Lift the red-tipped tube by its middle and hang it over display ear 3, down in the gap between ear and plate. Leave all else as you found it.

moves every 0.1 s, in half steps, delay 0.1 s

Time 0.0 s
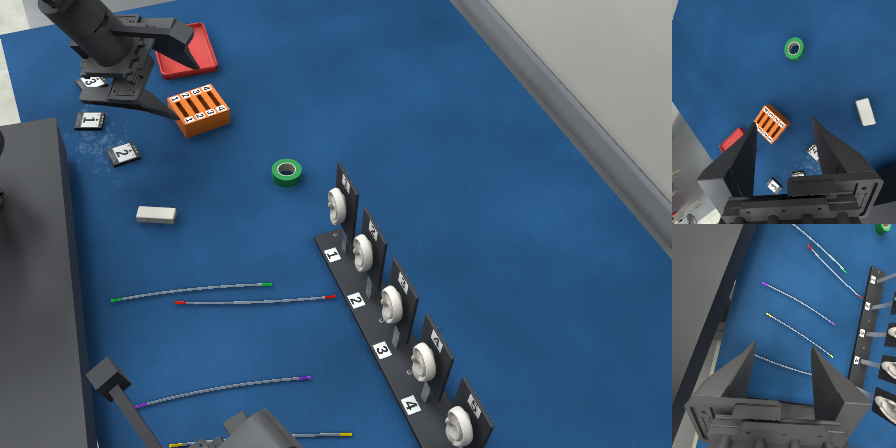C550 R475675323498587550579471554075 L462667442542588521476533409075

hold
L501500496504504501500
L503500490512512501496
L504502482520520501500
L505504474524528501500
L505508468526534503500
L508508468528536504495
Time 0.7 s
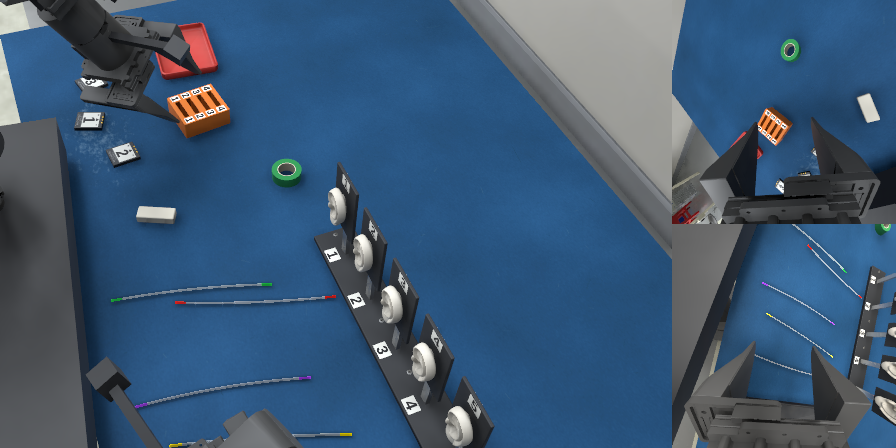C550 R475675323498587550579471554075 L463667439544586525467542415071

L509510466528536504500
L509508466528534504500
L507508465528536504500
L507508465528536504495
L509508466529536502500
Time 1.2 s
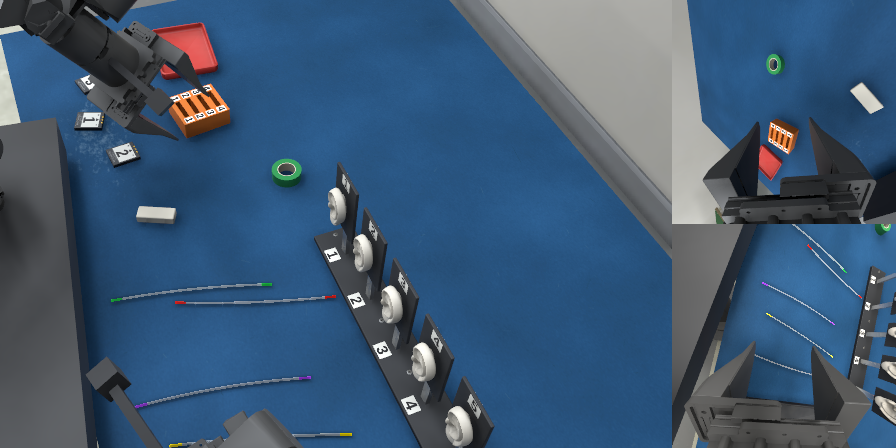C550 R475675323498587550579471554075 L465669432549582529444555438066

L509508466529536502500
L507510465530536504500
L507510465529534505495
L507510465528534504500
L509508466528536504500
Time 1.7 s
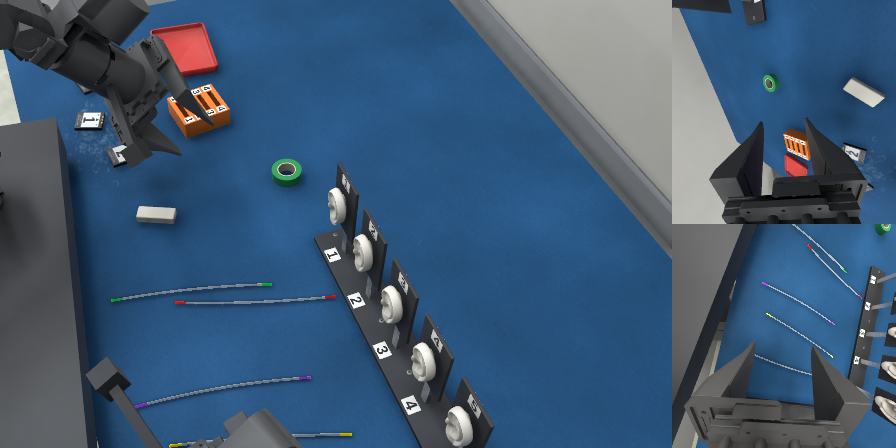C550 R475675323498587550579471554075 L467670424555577532429563470056

L509508466529536502500
L507510465529536502495
L506514464528536504500
L506520464527536508500
L506520464527536508500
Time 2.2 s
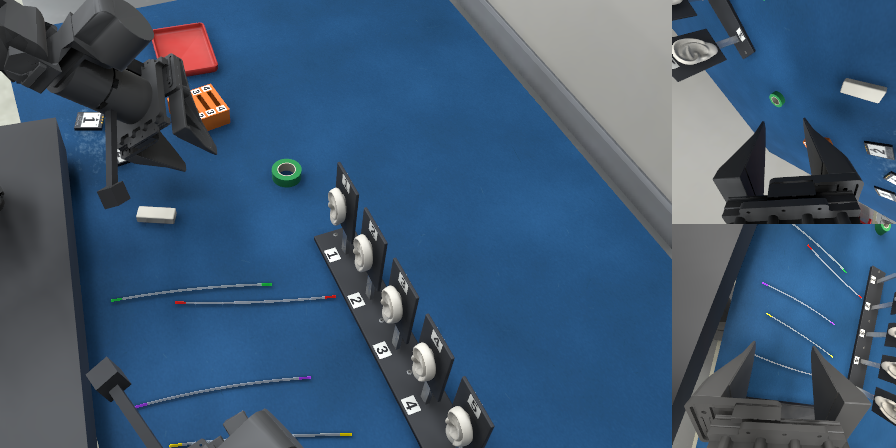C550 R475675323498587550579471554075 L469673415563572530423564509051

L506518464527536508495
L504516462528536507500
L506516464529536505500
L504516465529536505500
L507514465528536504495
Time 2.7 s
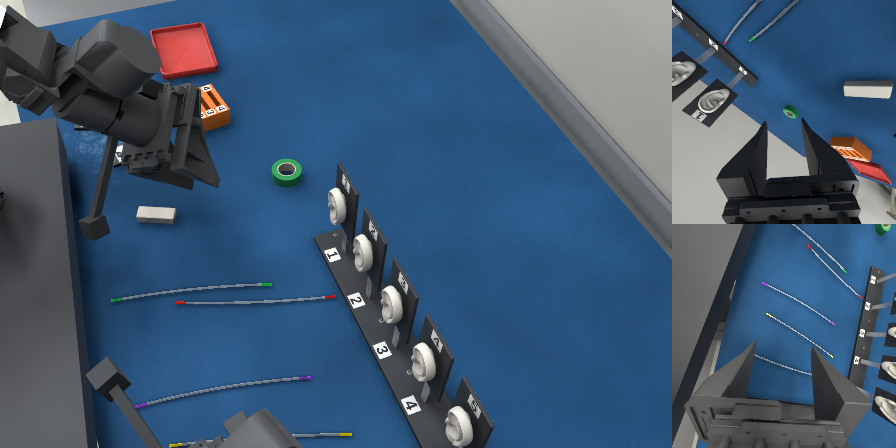C550 R475675323498587550579471554075 L471675406568569527428554543046

L511508463528536504500
L518504461527536501500
L521500463528534500500
L524498463528536500495
L524498460528536500500
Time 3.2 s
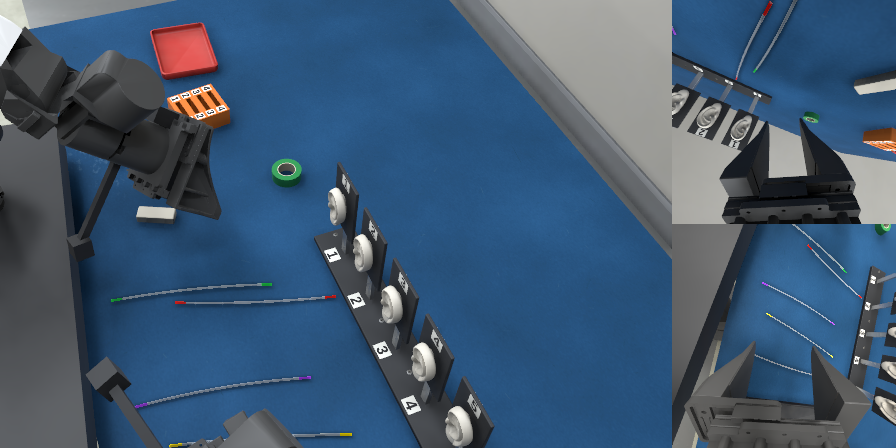C550 R475675323498587550579471554075 L474678398572566521443540572036

L524502460527536498500
L521506461526536500500
L521510461527536501495
L521512461527536501500
L524516460528536500500
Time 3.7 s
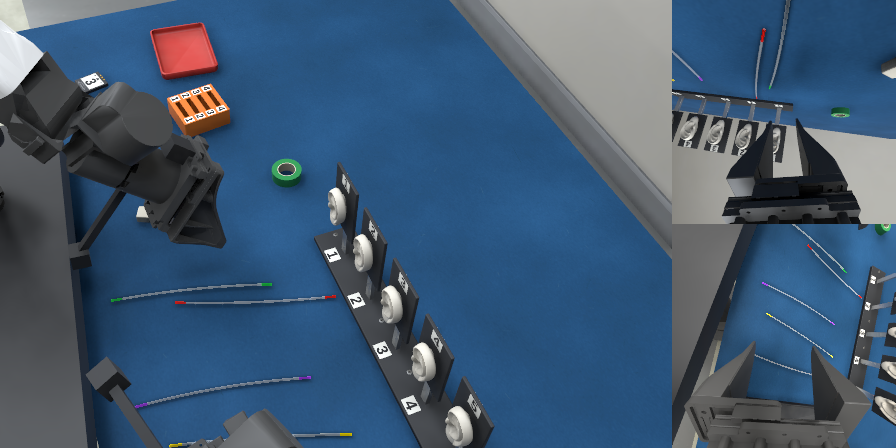C550 R475675323498587550579471554075 L477681389576564513466521592031

L525520461527534501500
L527524460524534501497
L524520466520528501500
L520516472513522500500
L513510480507514501500
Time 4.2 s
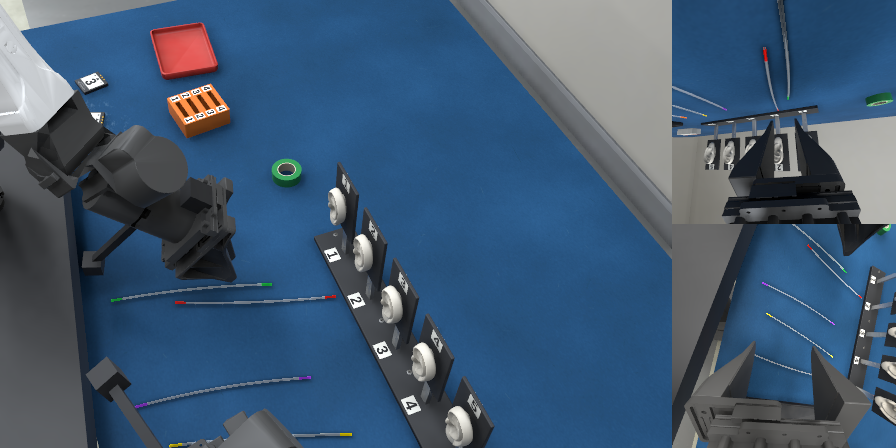C550 R475675323498587550579471554075 L481686381577564506491502600028

hold
L507500491501504498500
hold
hold
L506498492
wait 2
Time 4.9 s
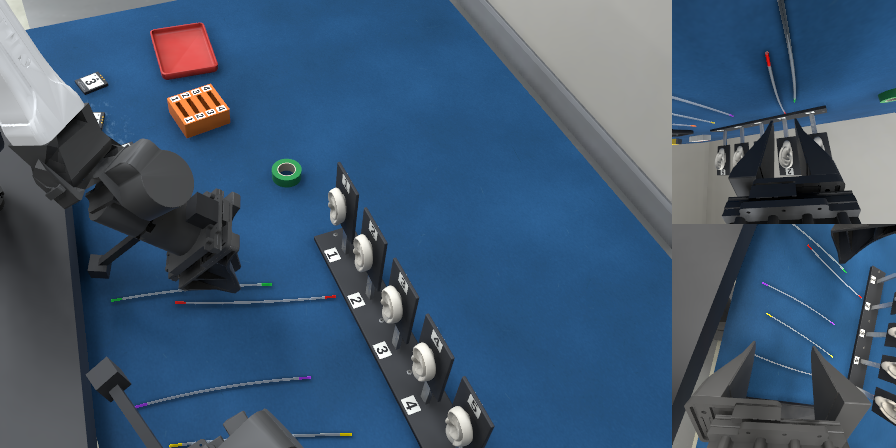C550 R475675323498587550579471554075 L482688380576564504494500600028

L508500493500502497497
L516512492497500498496
L525528491493500499500
L527538488490500500497
L526538493491498498500
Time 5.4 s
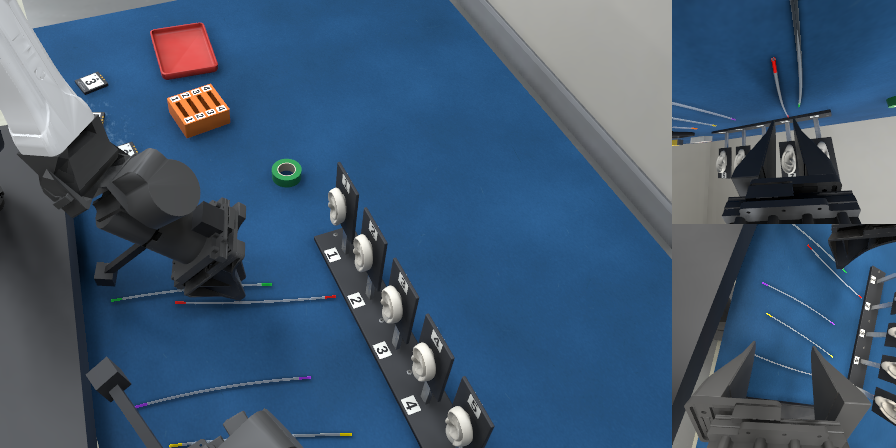C550 R475675323498587550579471554075 L484691379576565503495502600021

L515532497496498499497
L504524501
L499518502499498502497
L495516503
L493518505
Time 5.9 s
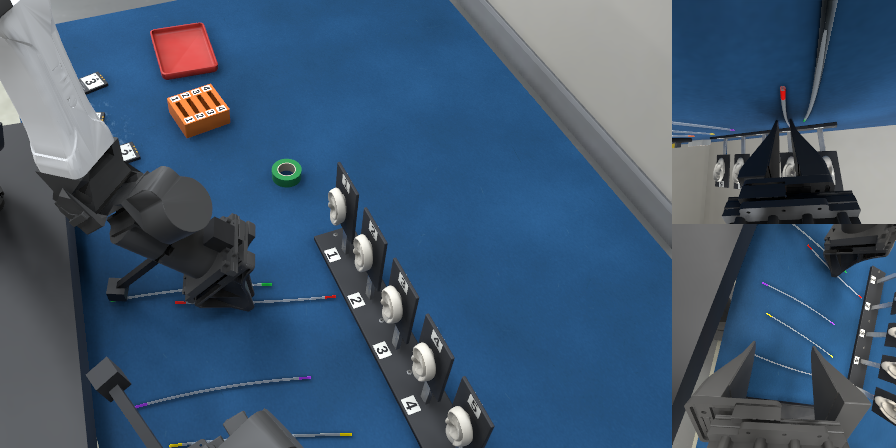C550 R475675323498587550579471554075 L486697378577564502494504600015

L493520505
L493520505499500504497
L493520505501500506496
hold
L493520502499500507497
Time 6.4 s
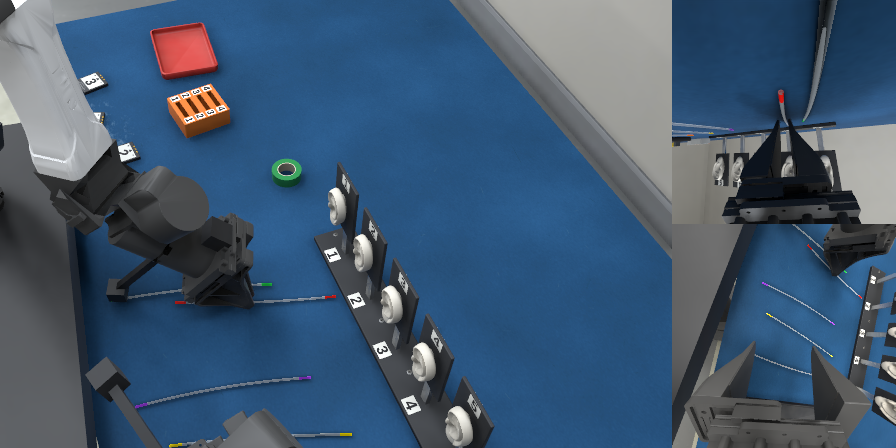C550 R475675323498587550579471554075 L486697379577563502494505600011

hold
hold
L493520502499500507497
hold
L500500500500500500500
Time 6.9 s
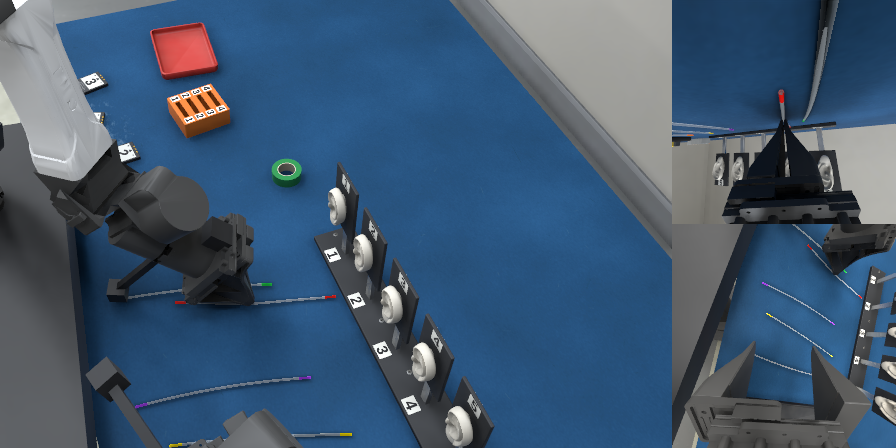C550 R475675323498587550579471554075 L486697378578563502494505600001

hold
hold
L499502502500500500496
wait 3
L499502502
hold
hold
L505480497501506498500
L512456492505512497500
L518422486509520495500
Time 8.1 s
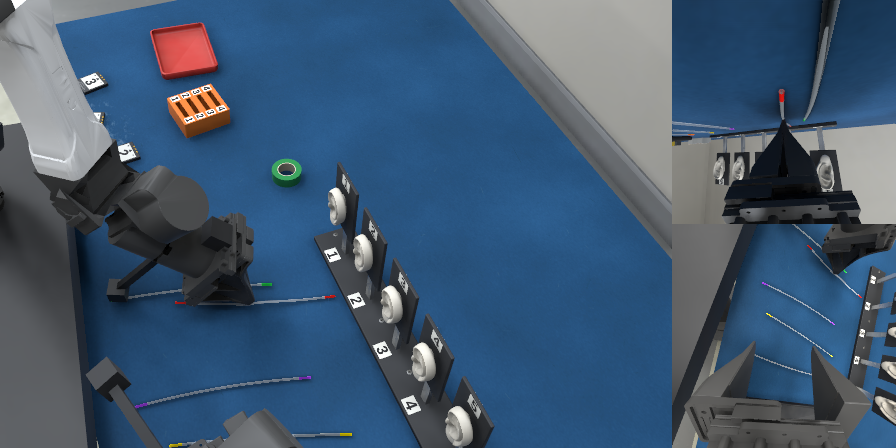C550 R475675323498587550579471554075 L485695378578563501496504600000

L524396486513524493500
L525382484516528490500
L520384488516528490500
L513408490513522493500
L506434492508516496500
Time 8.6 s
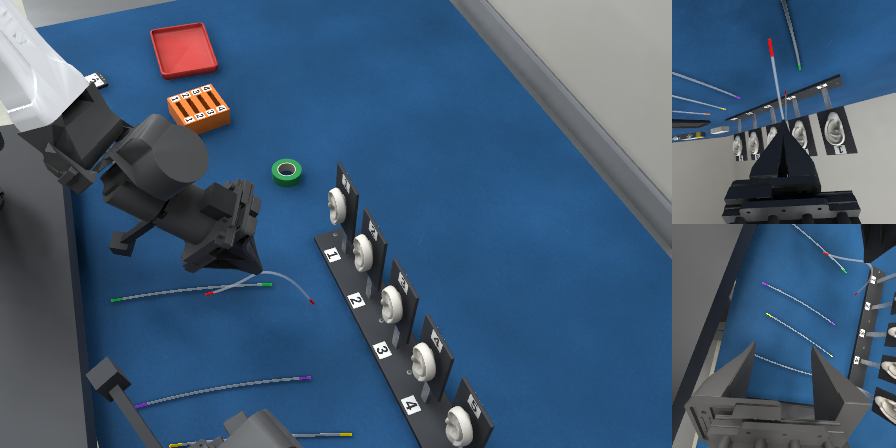C550 R475675323498587550579471554075 L489676376580560494513493599000

L504462495504510498500
L504476495
hold
L507484495500502497500
hold
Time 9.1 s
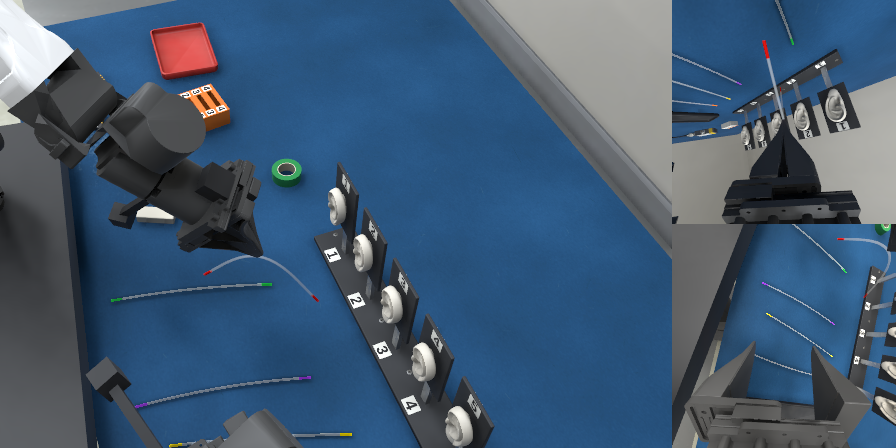C550 R475675323498587550579471554075 L489669376579560491520489597000

hold
L504488498
hold
hold
hold
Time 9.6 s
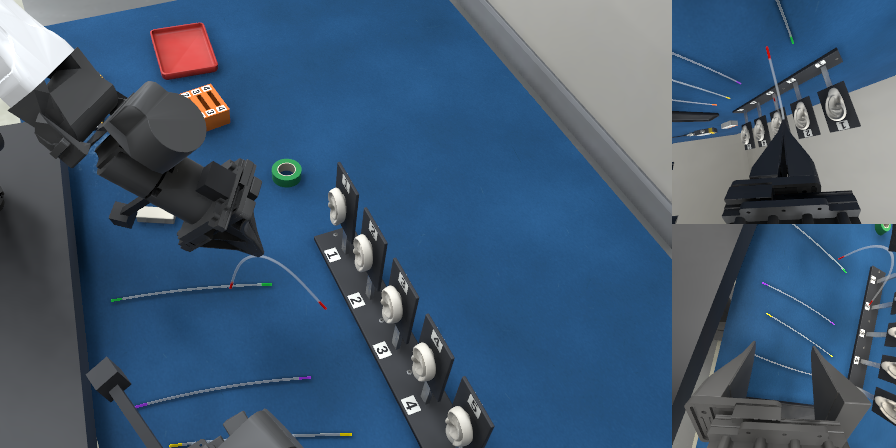C550 R475675323498587550579471554075 L490669375579560491520489597000

hold
hold
hold
hold
hold
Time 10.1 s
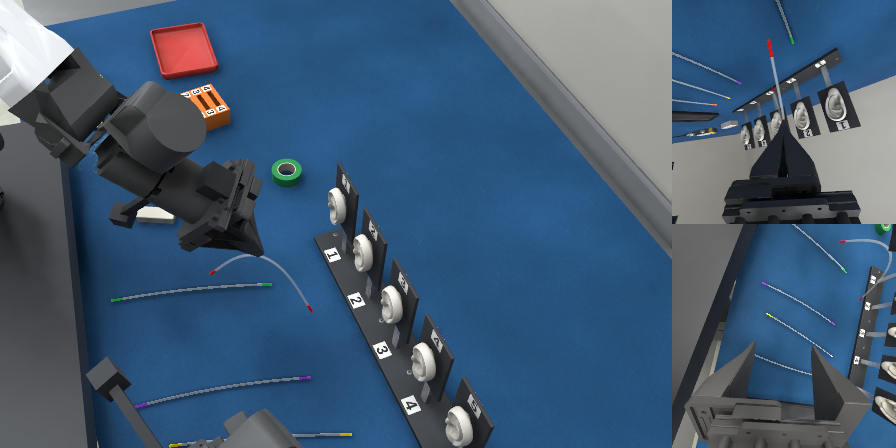C550 R475675323498587550579471554075 L490669375579560491520489597000

hold
hold
hold
hold
hold
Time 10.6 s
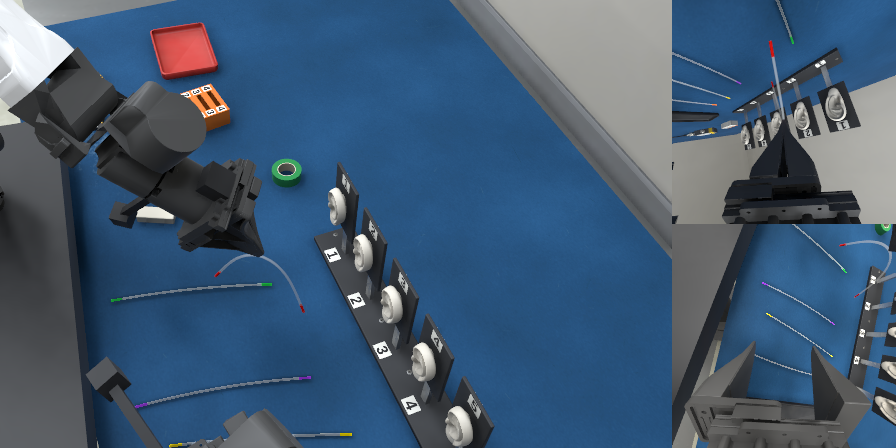C550 R475675323498587550579471554075 L490669375579560491520489597000

hold
hold
hold
hold
hold
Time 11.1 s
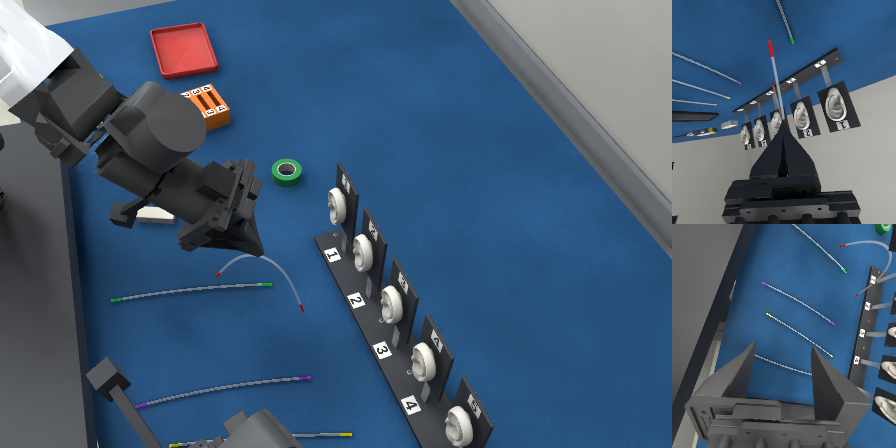C550 R475675323498587550579471554075 L490669375579560491520489597000

hold
hold
hold
hold
hold
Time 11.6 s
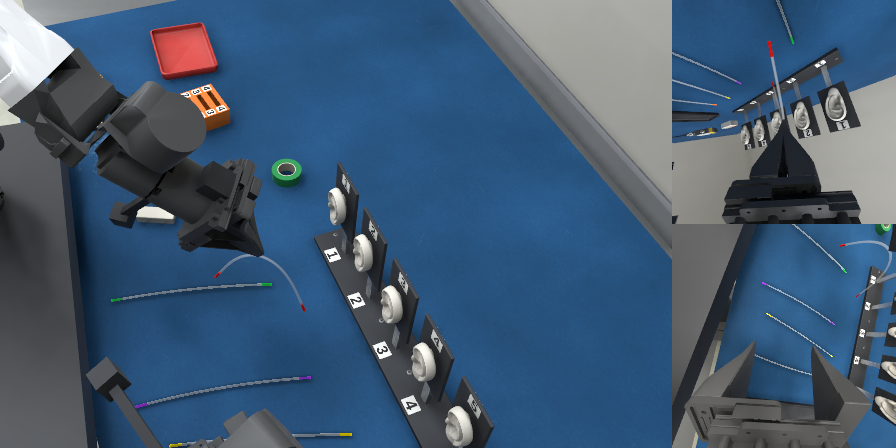C550 R475675323498587550579471554075 L490669375579560491520489597000

hold
hold
hold
L508492493503506500500
L513494487507514501500
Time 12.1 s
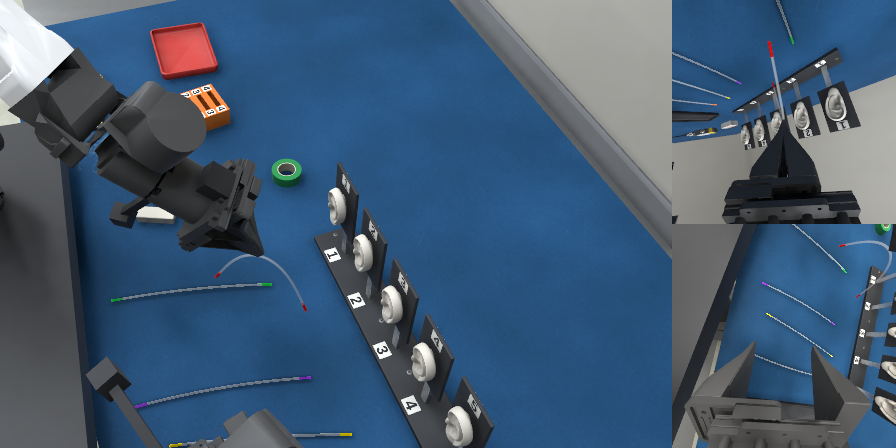C550 R475675323498587550579471554075 L490669375579560490520489597000

L525488481513522500500
L534484476518528496500
L540480473521534496500
L544478471524538496500
L546478470524538496500
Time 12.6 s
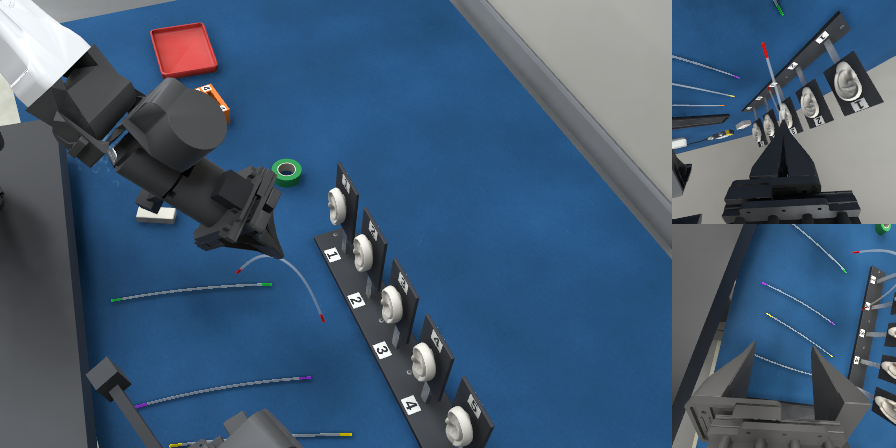C550 R475675323498587550579471554075 L497664371578560481541475588000

L548480472523538493500
L547484473522536495500
L548488474524538496500
L551490474524536496500
L553494475525536494500
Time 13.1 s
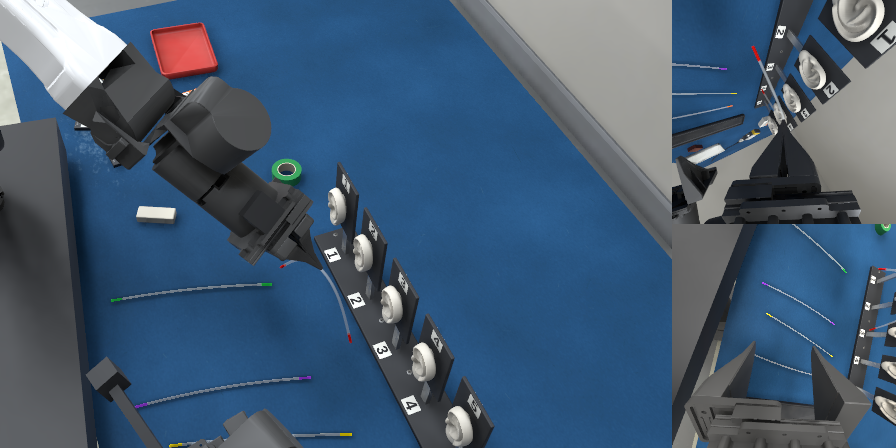C550 R475675323498587550579471554075 L508660364574560470562457566000

L550498476522534495500
L547500476521534496500
L536502483517526498500
L526504490511518499500
L515506497
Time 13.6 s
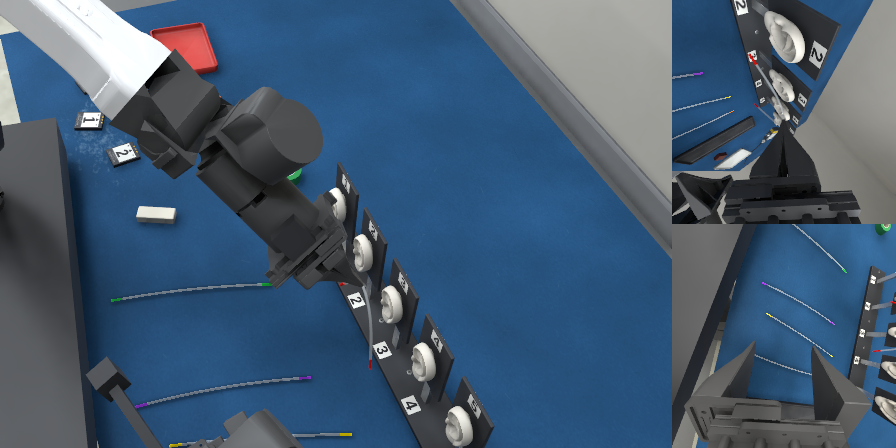C550 R475675323498587550579471554075 L517659359569562463572447544000

hold
L504504501502502501500
hold
hold
hold
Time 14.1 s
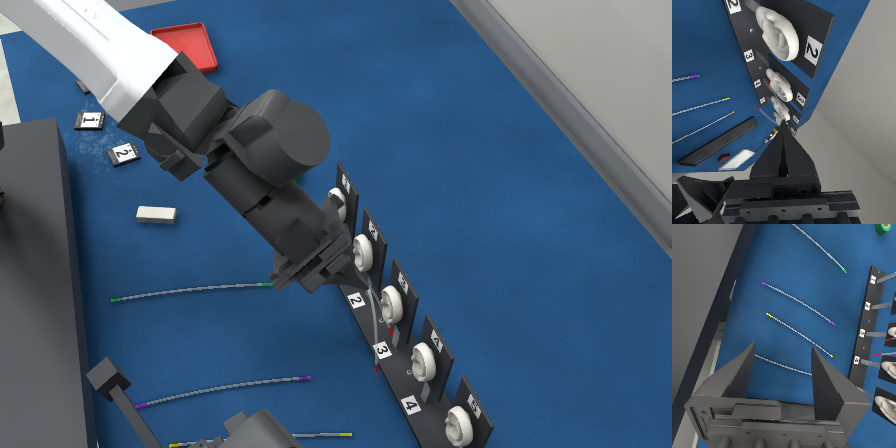C550 R475675323498587550579471554075 L518659359568562462573446542000

hold
hold
hold
hold
hold
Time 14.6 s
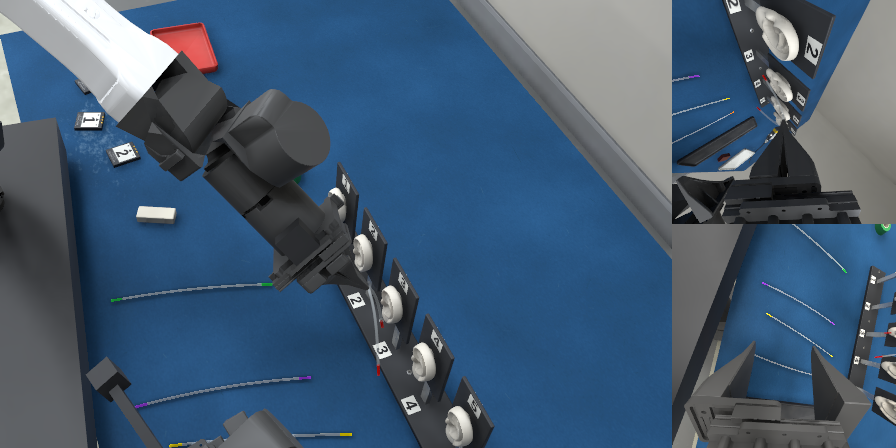C550 R475675323498587550579471554075 L518659359568562462573446542000

hold
hold
hold
hold
hold
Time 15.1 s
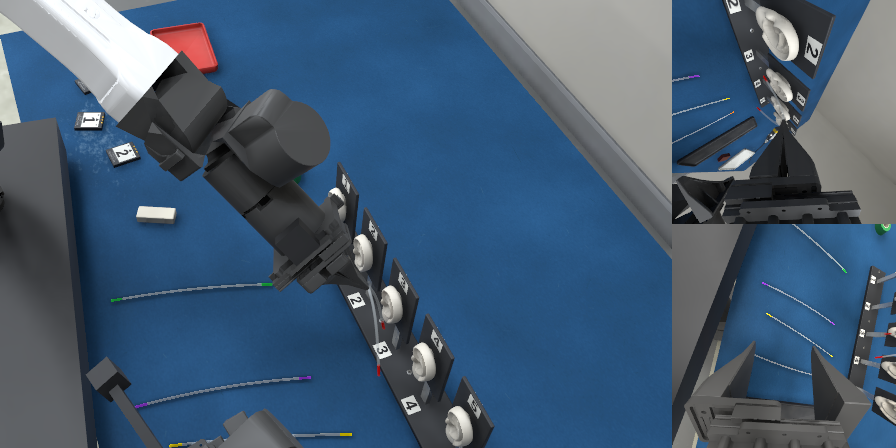C550 R475675323498587550579471554075 L518659359568562462573446542000

L503504502503500502500
L502504501505498504500
L500504503509494507500
L499502507514488514500
L498502509521484519500
L497500510525484523500
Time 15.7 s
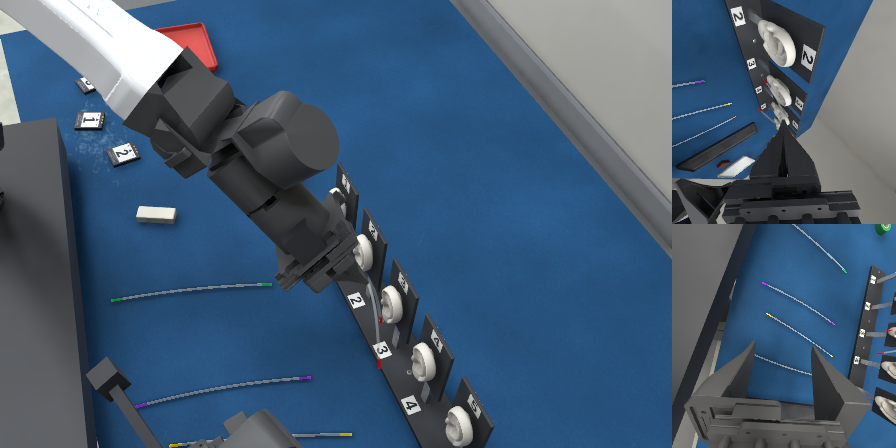C550 R475675323498587550579471554075 L517659360566568469574447542000

L499500512527484521500
L508500516524484519500
L519502521517486514500
L530506511510494510500
L532512498503500505500
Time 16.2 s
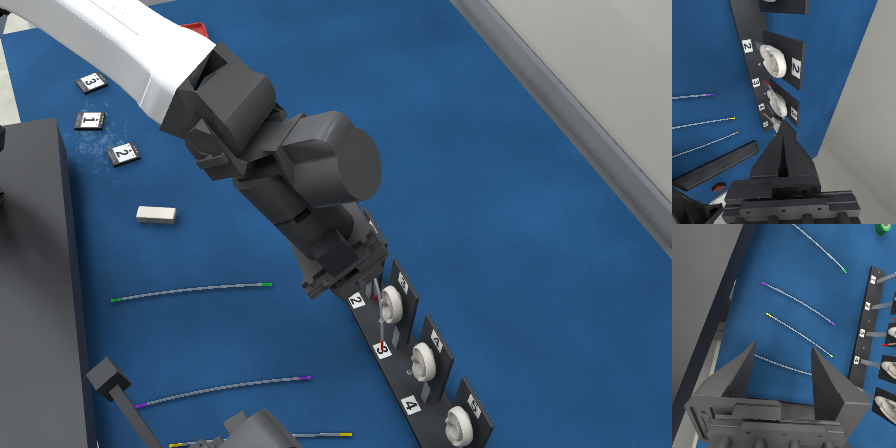C550 R475675323498587550579471554075 L519659364559580489576450542000

L537518499
L536522503500500500500
L527530508
L513538510502500501500
L507532508
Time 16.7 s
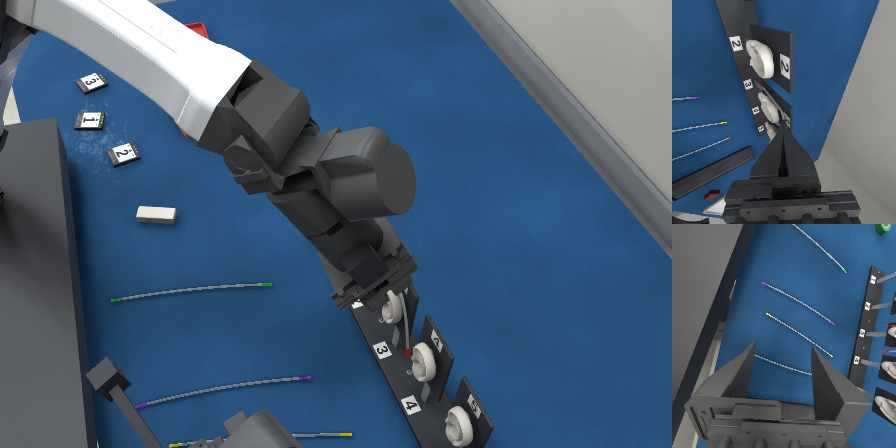C550 R475675323498587550579471554075 L526662364558581489576451541000

L503528505
hold
hold
L498522506
hold
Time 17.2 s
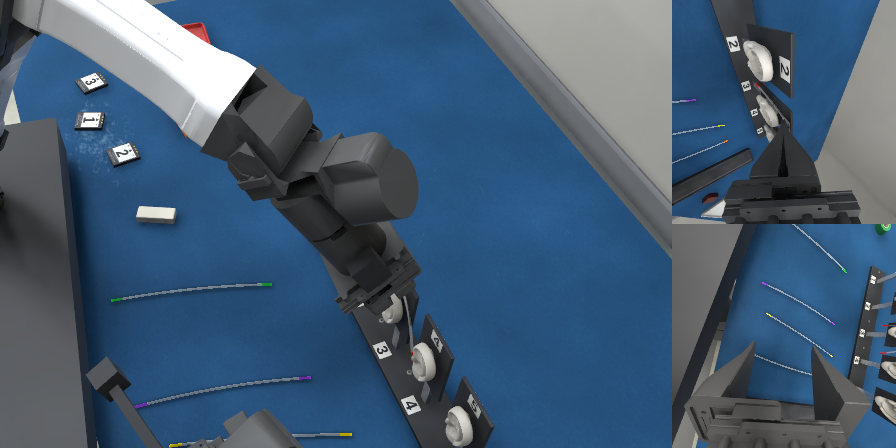C550 R475675323498587550579471554075 L526664364559580489576450541000

hold
hold
hold
hold
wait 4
L501520506502500504510
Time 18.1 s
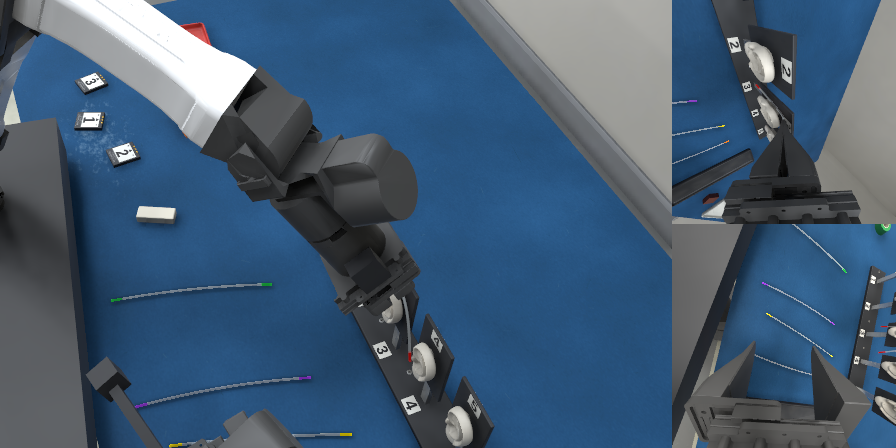C550 R475675323498587550579471554075 L526664364558580489576450541000

L501520506502500504509
hold
L505514507502500501500
hold
hold
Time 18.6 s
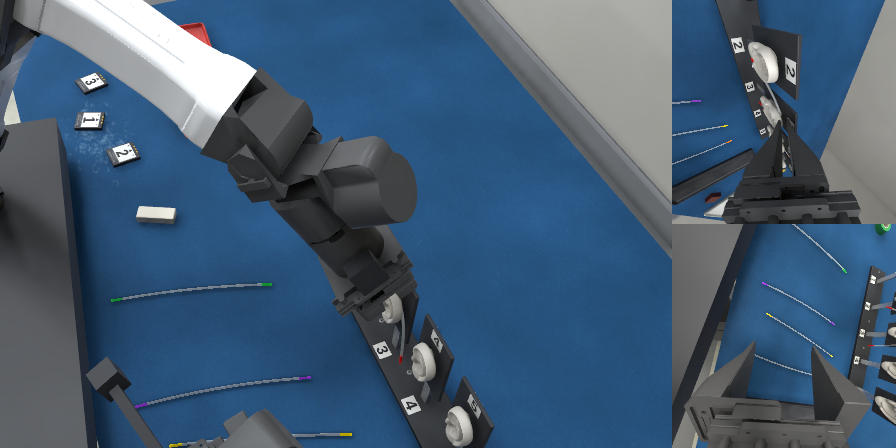C550 R475675323498587550579471554075 L526665364557581489577451541008

hold
hold
hold
hold
hold
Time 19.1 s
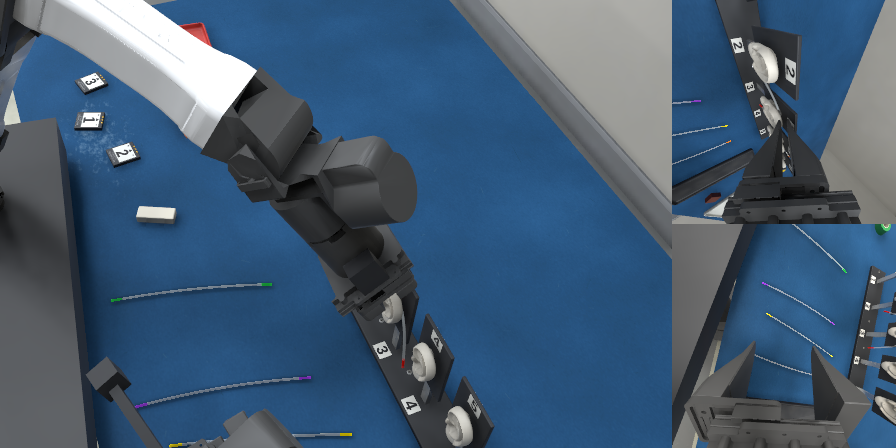C550 R475675323498587550579471554075 L526665364557581489577451541008

hold
hold
hold
hold
hold
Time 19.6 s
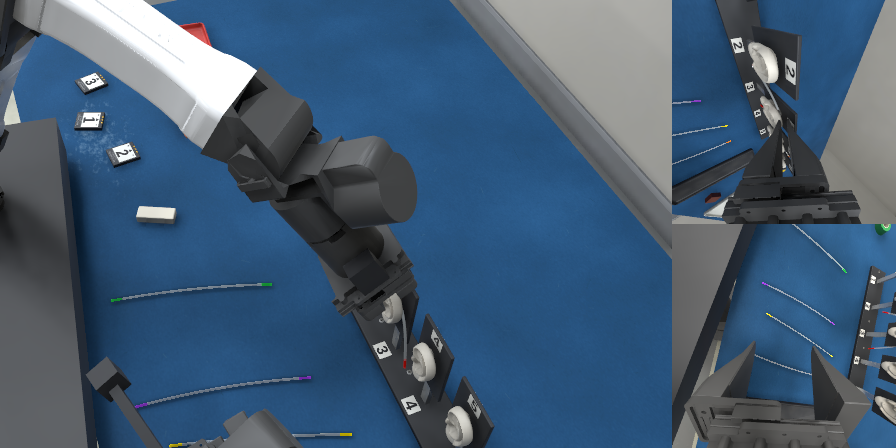C550 R475675323498587550579471554075 L526665364557581489577451541008

hold
hold
hold
hold
hold
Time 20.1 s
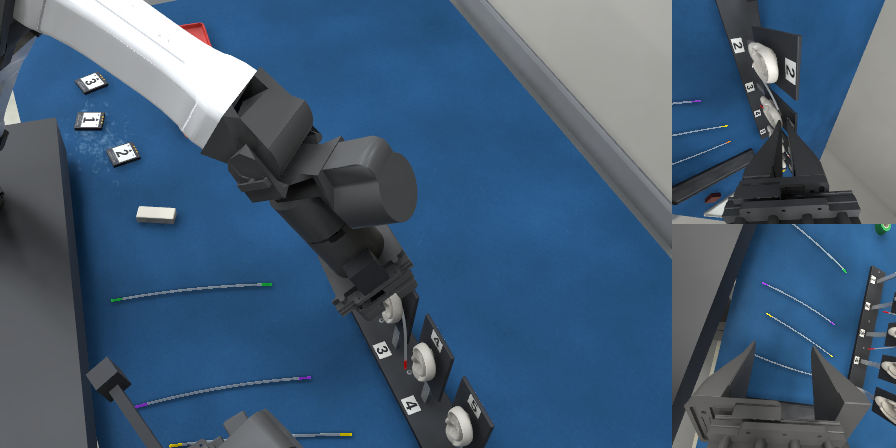C550 R475675323498587550579471554075 L526665364557581489577451541008

hold
L493500502
L477486500
L459474501502498501500
L442462503501498498522
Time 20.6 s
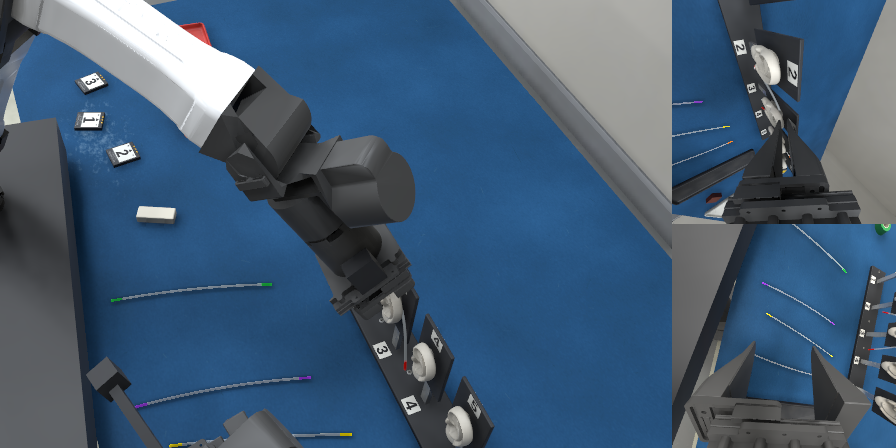C550 R475675323498587550579471554075 L524664364556582490578452541008

L427450509499500494500
L415450524498500493540
L406460538498500496540
L408474542500498500527
L423486533
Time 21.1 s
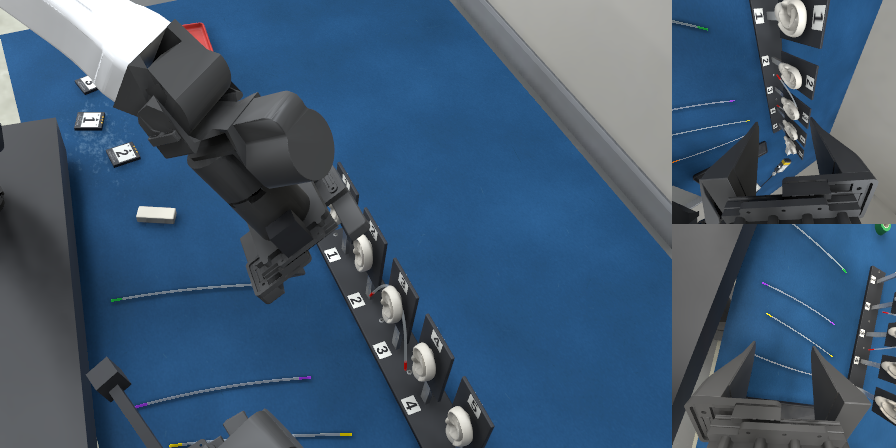C550 R475675323498587550579471554075 L504656370558581490577451541075

L443492524
L466496514
hold
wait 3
L490496503
hold
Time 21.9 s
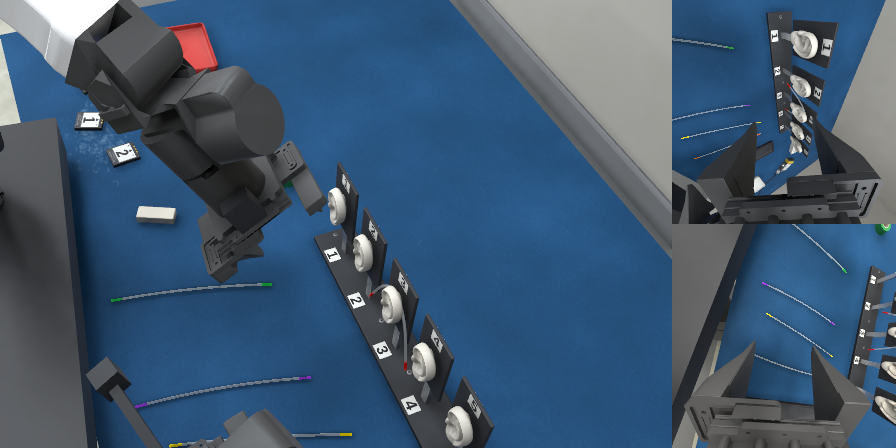C550 R475675323498587550579471554075 L498655373557581490577451541075

hold
hold
hold
hold
hold
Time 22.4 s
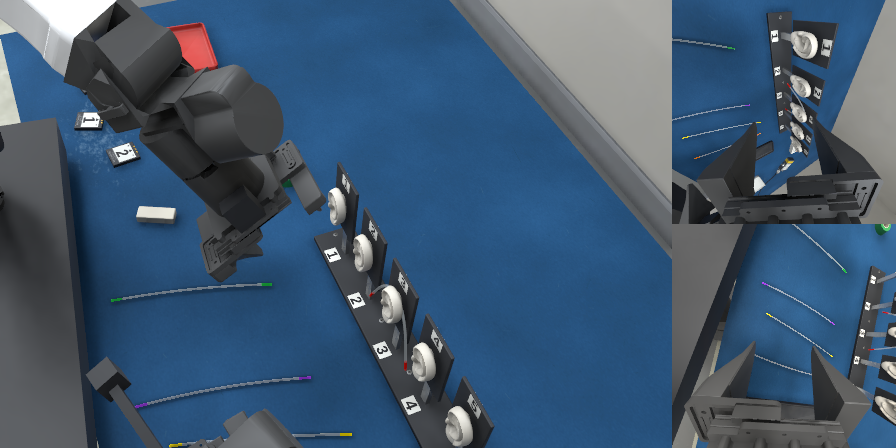C550 R475675323498587550579471554075 L497655373557581490577451541075

hold
hold
hold
hold
hold
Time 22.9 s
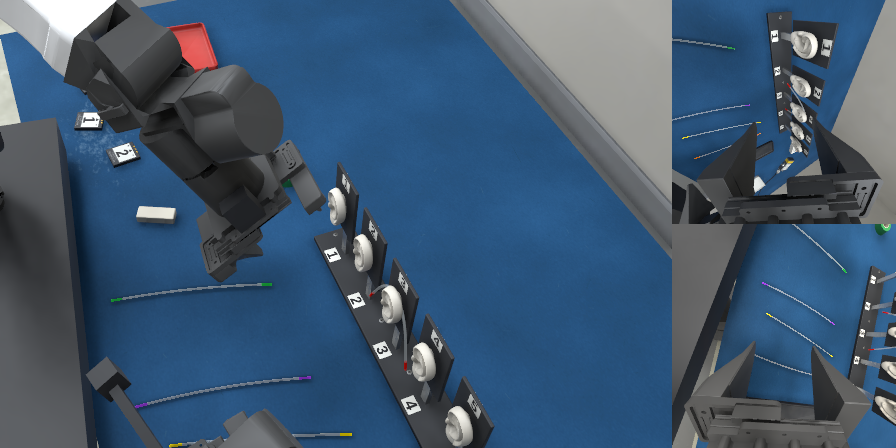C550 R475675323498587550579471554075 L497655373557581490577451541075

done
